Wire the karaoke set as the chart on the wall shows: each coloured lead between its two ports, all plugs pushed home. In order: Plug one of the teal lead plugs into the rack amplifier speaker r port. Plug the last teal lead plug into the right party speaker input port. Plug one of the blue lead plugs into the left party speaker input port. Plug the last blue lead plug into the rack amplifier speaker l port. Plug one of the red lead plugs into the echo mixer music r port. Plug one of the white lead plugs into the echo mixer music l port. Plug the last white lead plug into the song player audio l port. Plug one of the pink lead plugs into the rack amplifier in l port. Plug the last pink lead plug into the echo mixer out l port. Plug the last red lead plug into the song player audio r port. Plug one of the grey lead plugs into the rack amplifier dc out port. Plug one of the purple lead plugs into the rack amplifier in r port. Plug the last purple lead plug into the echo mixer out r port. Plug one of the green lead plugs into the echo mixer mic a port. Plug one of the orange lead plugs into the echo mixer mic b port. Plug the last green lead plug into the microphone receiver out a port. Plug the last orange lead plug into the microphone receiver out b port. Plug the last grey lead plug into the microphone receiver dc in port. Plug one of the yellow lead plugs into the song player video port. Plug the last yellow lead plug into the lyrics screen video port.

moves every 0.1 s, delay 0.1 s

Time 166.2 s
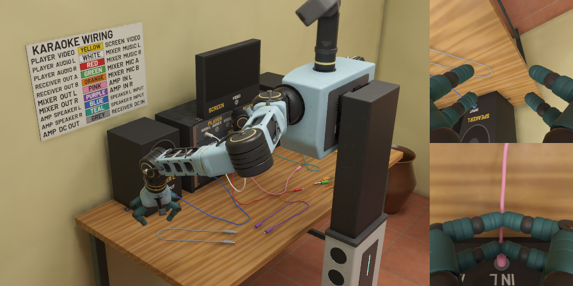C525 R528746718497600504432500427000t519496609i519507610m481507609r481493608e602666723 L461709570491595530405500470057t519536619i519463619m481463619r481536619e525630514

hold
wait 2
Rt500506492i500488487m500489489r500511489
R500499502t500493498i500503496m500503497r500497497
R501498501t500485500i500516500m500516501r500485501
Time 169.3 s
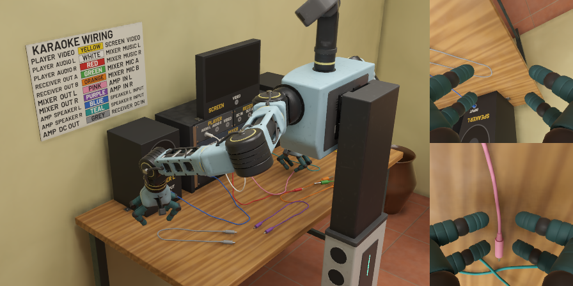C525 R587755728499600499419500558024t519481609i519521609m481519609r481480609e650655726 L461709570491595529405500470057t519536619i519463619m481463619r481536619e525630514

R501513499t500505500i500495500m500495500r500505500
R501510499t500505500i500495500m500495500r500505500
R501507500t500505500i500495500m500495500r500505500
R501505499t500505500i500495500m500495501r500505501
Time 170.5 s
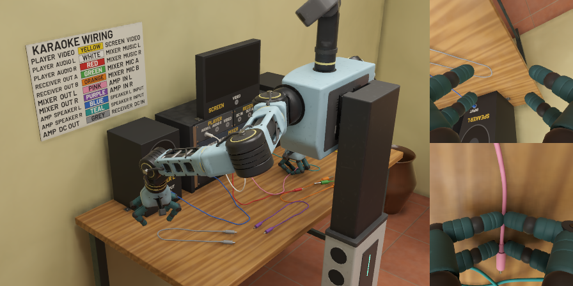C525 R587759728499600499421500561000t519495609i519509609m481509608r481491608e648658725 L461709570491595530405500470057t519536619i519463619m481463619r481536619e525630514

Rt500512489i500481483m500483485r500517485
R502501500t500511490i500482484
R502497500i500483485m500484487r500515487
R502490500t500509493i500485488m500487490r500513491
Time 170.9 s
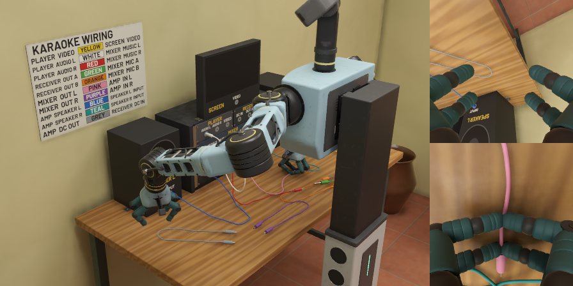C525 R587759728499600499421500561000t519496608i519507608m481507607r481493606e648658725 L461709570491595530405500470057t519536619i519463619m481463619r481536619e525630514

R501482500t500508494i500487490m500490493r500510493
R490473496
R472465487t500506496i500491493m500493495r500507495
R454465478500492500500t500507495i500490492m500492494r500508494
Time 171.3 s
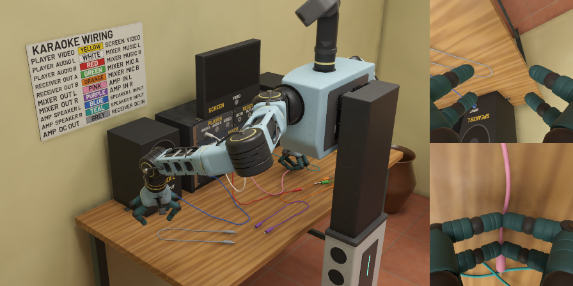C525 R585753727499600499421500561000t519496608i519508608m481506607r481493607e650656726 L461709571491595529405500470057t519536619i519463619m481463619r481536619e525630514

R440469470501477499500t500508494i500488491m500490493r500510493
R435472466502460499500t500509493i500486489m500489491r500512491
R435469464503446499500t500507495i500489492m500492494r500508494e443513506
R440460466503437500500r500509494
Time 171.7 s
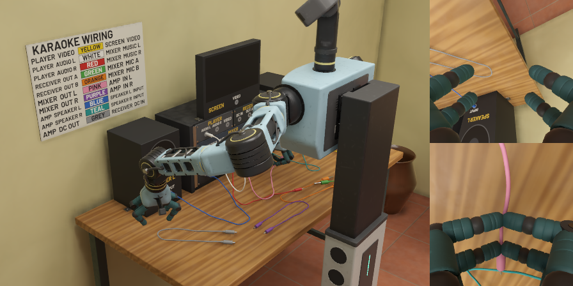C525 R566743718500600500407500536000t519496608i519508608m481506607r481493607e639660728 L461709570491595529405500470057t519536619i519463619m481463619r481536619e525630514

R445451470503432500500t500508494i500487490m500490492r500510492
R449444474503431501500t500509492i500486488m500488490r500512490
R451441478503433501500t500510491i500484486m500487488r500514488
R450452484502444501500t500511490i500483484m500485486r500515486
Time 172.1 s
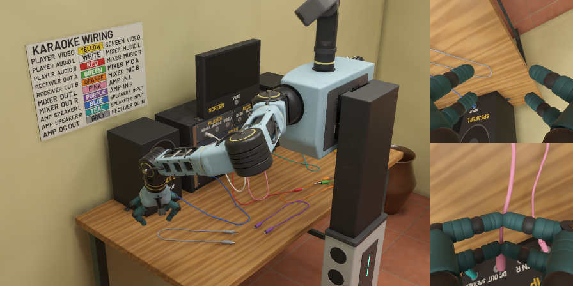C525 R547727708498600503408500461000t519496608i519508608m481506607r481493608e622660730 L461709570491595529405500470057t519536619i519463619m481463619r481536619e525630514

R447476492501462501500t500512490i500482484
R453499500500480501500r500516486
R466514505500492501500
R482516506r500516485
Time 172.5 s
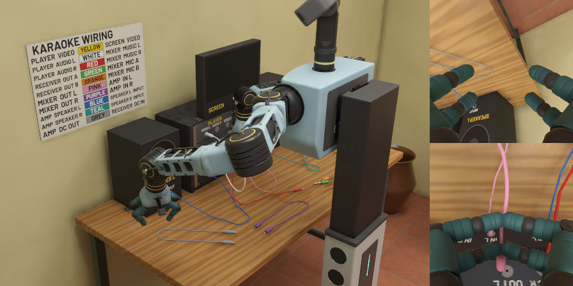C525 R530719706497600503432500427000t519496608i519507608m481506607r481493608e606657729 L460709570491595529405500470057t519536619i519463619m481463619r481536619e525630514

R494512504t500512489m500484485
hold
Rt500511490i500483485m500485487r500515487
Rt500508493i500487490m500489491r500511491
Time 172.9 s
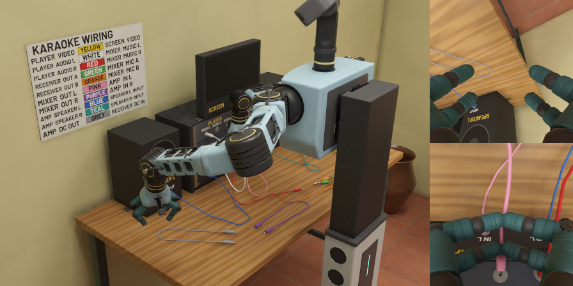C525 R527723707496600503433500426000t519496609i519507608m481506608r481493608e602659727 L461709570491595529405500470057t519536619i519463619m481463619r481536619e525630514

R501500501t500506496i500491494m500493495r500507495
hold
hold
hold
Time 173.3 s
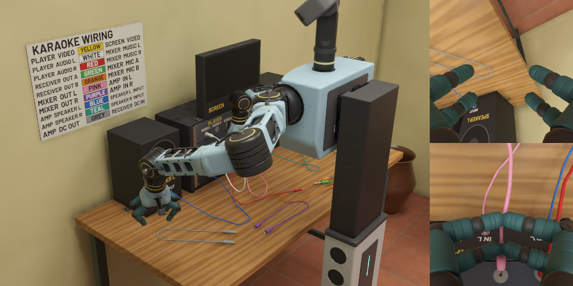C525 R527723707496600503433500426000t519496609i519508609m481507608r481493608e602659727 L461709570491595530405500470057t519536619i519463619m481463619r481536619e525630514

hold
hold
hold
hold
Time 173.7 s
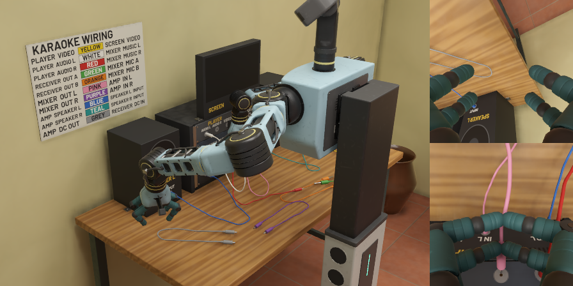C525 R527723707496600503432500426000t519496609i519508609m481507608r481493608e602659727 L461709570491595530405500470057t519536619i519463619m481463619r481536619e525630514

hold
hold
hold
hold
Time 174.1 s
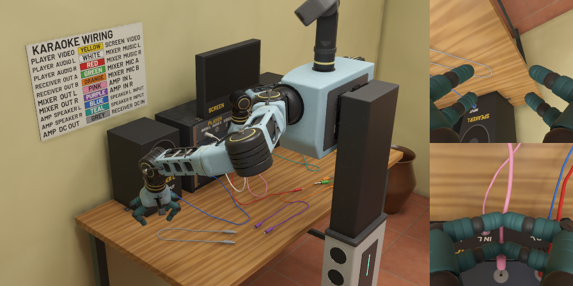C525 R527723707496600503432500426000t519496609i519508609m481507608r481493608e602659727 L461709570491595530405500470057t519536619i519463619m481463619r481536619e525630514

hold
hold
hold
R500500501
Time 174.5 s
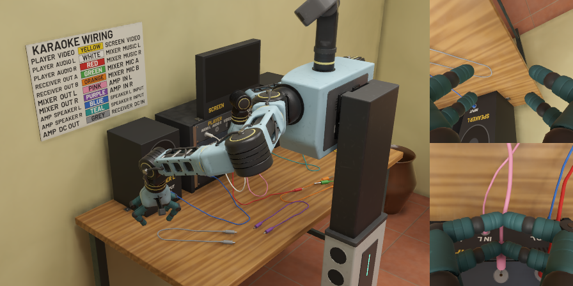C525 R527723707496600503432500426000t519496609i519508609m481507608r481493608e602659727 L461709570491595529405500470057t519536619i519463619m481463619r481536619e525630514

R499501503501499500500
R498502504
R497502505
R497501505500499500500
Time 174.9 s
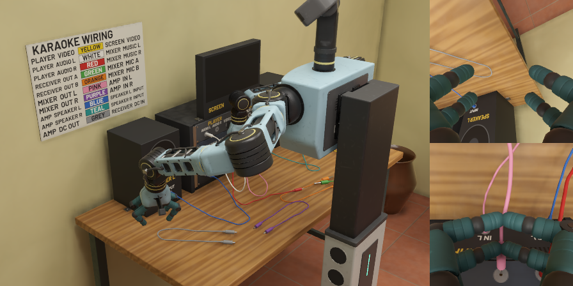C525 R526724708496600504433500426000t519496609i519508609m481507608r481493608e602659727 L461709570491595529405500470057t519536619i519463619m481463619r481536619e525630514

R496499505
R497497505
R497495504
R497495504
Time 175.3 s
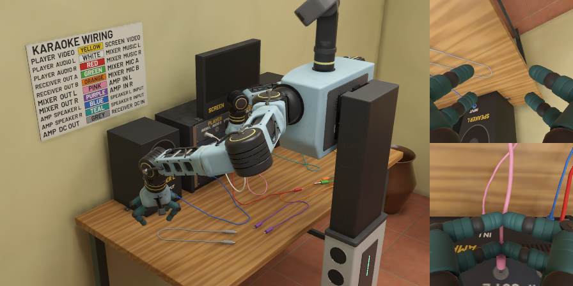C525 R525723710496600503434500425000t519496609i519508609m481507608r481493608e601658726 L461709570491595530405500470057t519536619i519463619m481463619r481536619e525630514

R496497505t500507494i500489492m500491493r500509493e495495501
R495498506t500508493i500488490m500490491r500510491
R494499507t500509492i500486489m500488490r500512490
R494499507t500510491i500484487m500486488r500514488
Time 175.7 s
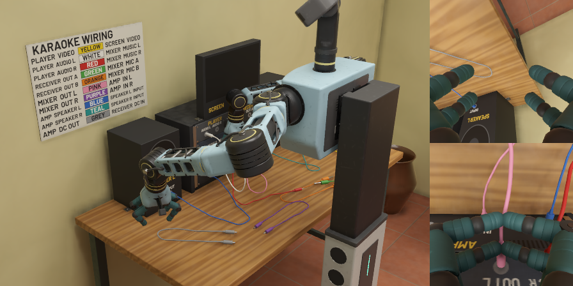C525 R524723711496600503434500425000t519496609i519508609m481507608r481493608e600657727 L461709570491595530405500470057t519536619i519463619m481463619r481536619e525630514

R493499508t500511490i500483485m500485486r500515486
R492499509t500512489i500482483m500483485r500517484
R492500509
R493500507
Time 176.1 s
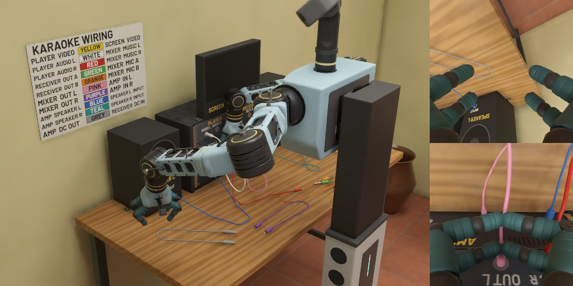C525 R523723712496600503434500425000t519496609i519507609m481507608r481493609e598657726 L461709570491595530405500470057t519536619i519463619m481463619r481536619e525630514

R494500507m500484484
R495500506
R497500504r500517483
R499500503
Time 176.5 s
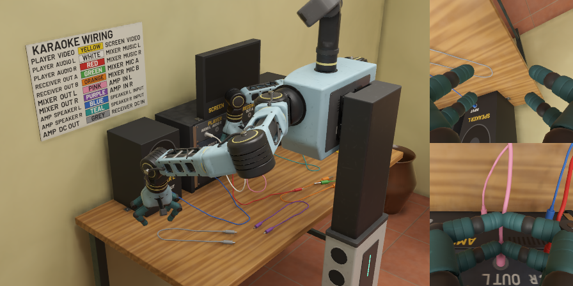C525 R523722712496600504434500425000t519496609i519507609m481507608r481493609e598657726 L461709570490595530405500470057t519536619i519463619m481463619r481536619e525630514

R500500502
R501500501
hold
hold
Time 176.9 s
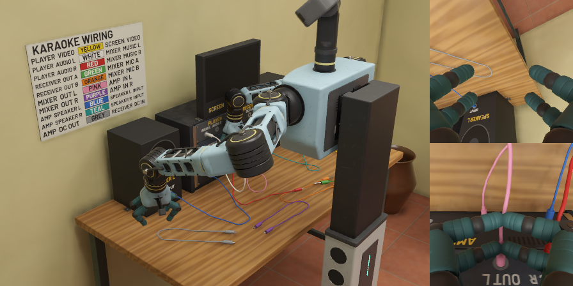C525 R523722712496600504434500425000t519496609i519507609m481507608r481493609e599657726 L461709570491595530405500470057t519536619i519463619m481463619r481536619e525630514

hold
Ri500483484m500485485r500516484
R500500502t500503494i500492491m500493492r500508491
Rt500488499i500507498m500508499r500493498
R501499501t500483501i500517501m500517501r500484501
R504493498t500483502i500519502m500519502r500482502
R511485491500502500500t500488501i500513502m500514502r500485502
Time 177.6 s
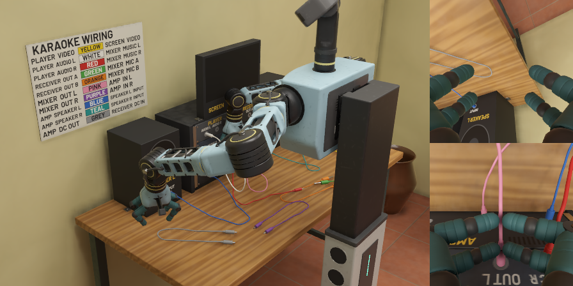C525 R522722712496600504434500425009t519487608i519512607m481512607r481488607e599657726 L461709570491595530405500470057t519536619i519463619m481463619r481536619e525630514

R524475478500510500500t500494500m500506501r500493501
R537469464499522500500t500498500r500498500
R548474451499538499500
R555485444498551499500r500501500
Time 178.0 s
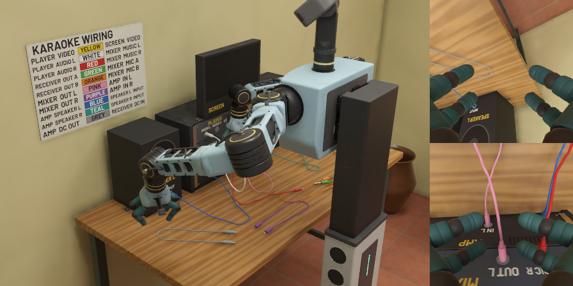C525 R528716706496600504427500432033t519475609i519524609m481525609r481475609e603656728 L461709570491595530405500470057t519536619i519463619m481463619r481536619e525630514

R560503447498560499500
R563518455497564499500e532522496
R564535469497565499500e542523494
R563547483497565499500e551521493
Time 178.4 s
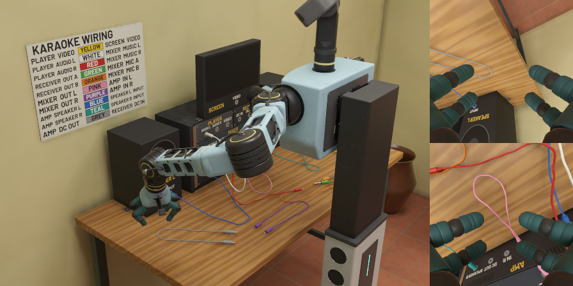C525 R546714689498600504401499487033t519476609i519525609m481525610r481476609e612661728 L461709570491595530405500470057t519536619i519463619m481463619r481536619e525630514

R561556494497565500500e558518490
R558560500498564500500e559513488
R551563503498560501500e552510486
R541564504499552501500e540509486
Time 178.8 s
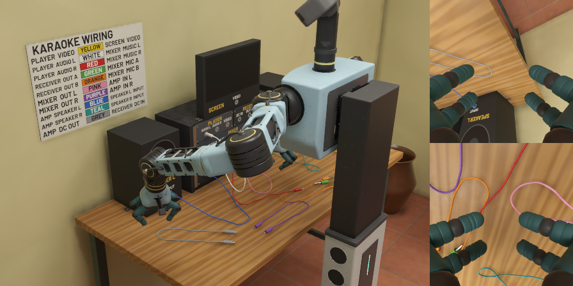C525 R566732685500600501419500558033t519476609i519525609m481525610r481476609e630668725 L461709570491595530405500470057t519536619i519463619m481463619r481536619e525630514

R527555503499536501500
R515541502500520501500
R506524501
hold
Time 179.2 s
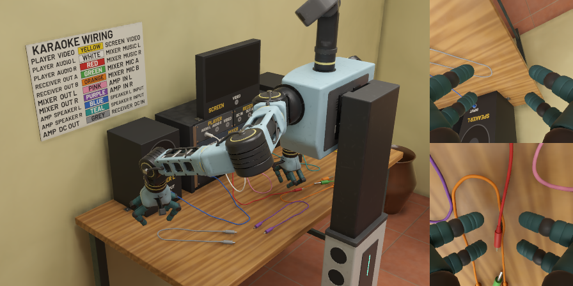C525 R576751686500600500455500590033t519476609i519525609m481525610r481476609e640671721 L461709570491595530405500470057t519536619i519463619m481463619r481536619e525630514

R501504500500501500500
R501501500
hold
hold
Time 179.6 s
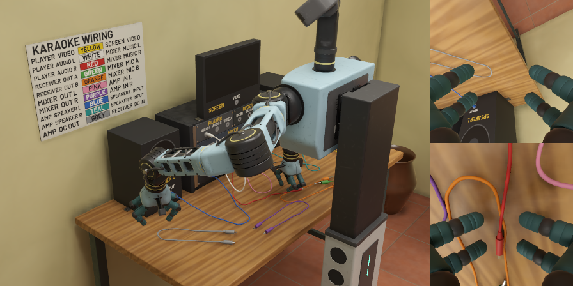C525 R576753686500600500457500590033t519476609i519525609m481525610r481476609e639672720 L461709570491595529405500470057t519536619i519463619m481463619r481536619e525630514

R501500500498501505500t500505500i500495500m500496500r500505500
R501501500496502509500
R501501500495503512500t500505500i500495500m500496500r500505500
R502502500495503512500t500505500i500495500m500495500r500505500
R502503500495502509500i500495500m500495500r500504500
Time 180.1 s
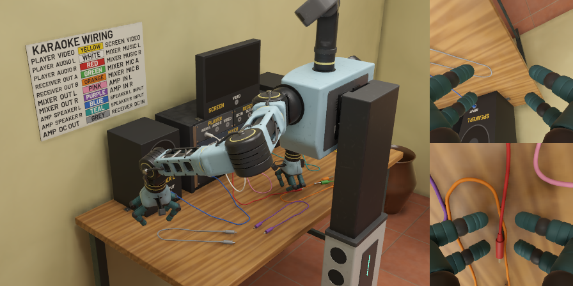C525 R576754686493600497459500591024t519480609i519520609m481521610r481480609e643670721 L461709570491595530405500470057t519536619i519463619m481463619r481536619e525630514

R501504500497501506500t500502499i500498499m500497499r500503499
R501507500498501503500t500505497i500492496m500492495r500508495
R500508500t500502499i500497499m500497498r500503498
R500510500t500504498i500494497m500494497r500506497
